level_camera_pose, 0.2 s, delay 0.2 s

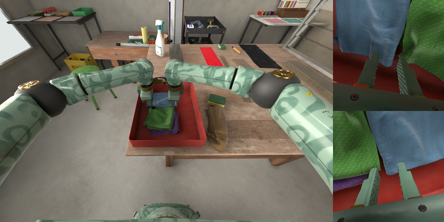R 33 432 430, 0 98 21, -1 -21 98, 30. L -86 429 431, 1 97 22, 0 22 -97, 30. Base. Head 0 50. Camera 495, 0 77 64, 100 0 0
R508608358500598521499479598030 L479607358501597522500522403030 B500500500 E500500

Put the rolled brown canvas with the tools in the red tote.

R514597354500599511489489599039 L476595351500599512510512401038
